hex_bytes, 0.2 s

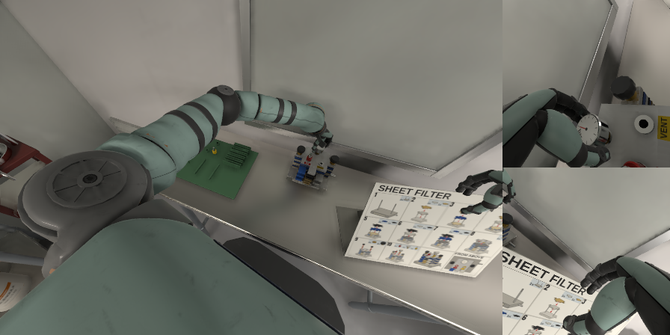R 468 337 160, 1 100 0, 53 0 85, 43, tips 12 12 104, 18 67 105, 3 67 106. L 280 510 475, -1 100 0, -88 -1 -47, 44, tips 13 -12 105, 17 -69 105, 3 -68 106. Base. Head 33 54. Camera 673, 0 81 59, 100 0 0

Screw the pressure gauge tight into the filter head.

8008008008008008007868008008008008008008008008008147F87FE80A8112C25AE800800800800800800800800800800800800800800
